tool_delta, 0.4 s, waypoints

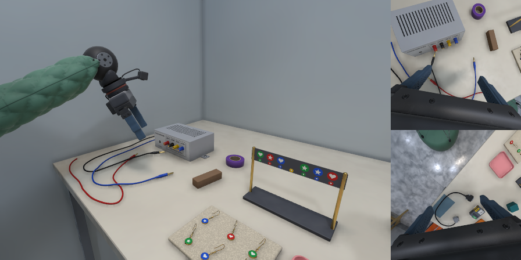R 233 55 -54, 0 100 0, -18 0 98, 110. L -165 181 581, 42 90 8, 20 0 -98, 110. Camera 307, -1 31 95, 100 2 0

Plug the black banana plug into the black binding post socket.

R500500500 L499468530500503501464
